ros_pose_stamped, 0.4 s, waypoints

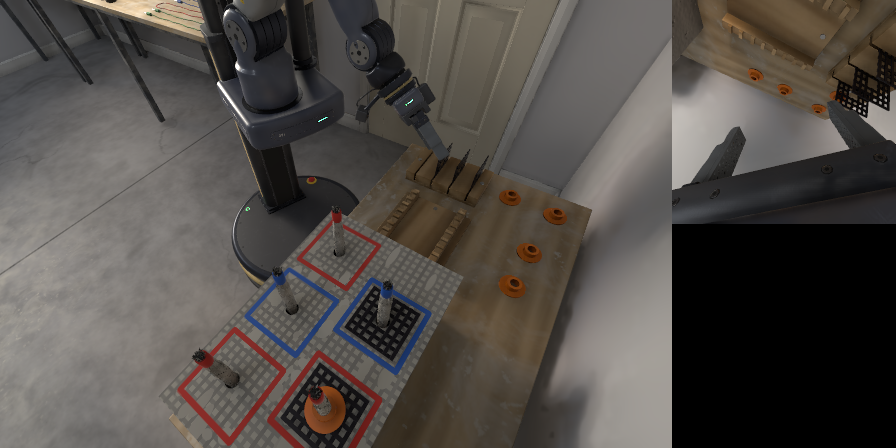R 499 175 197, 65 27 -71, -73 49 -48, 96. Base. Camera 849 -227 609, -56 27 -79, 50 86 -6
pose: {position: {x: 0.4992, y: 0.1747, z: 0.1969}, orientation: {x: -0.501, y: 0.777, z: -0.067, w: 0.374}}
gripper: {position: 0.0958}
base: {forward: 0.0000, left: 0.0000, turn_left: 0.000}

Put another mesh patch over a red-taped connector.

pose: {position: {x: 0.4041, y: 0.2301, z: 0.1469}, orientation: {x: -0.274, y: 0.889, z: 0.047, w: 0.364}}
base: {forward: -0.0002, left: 0.0000, turn_left: 0.000}
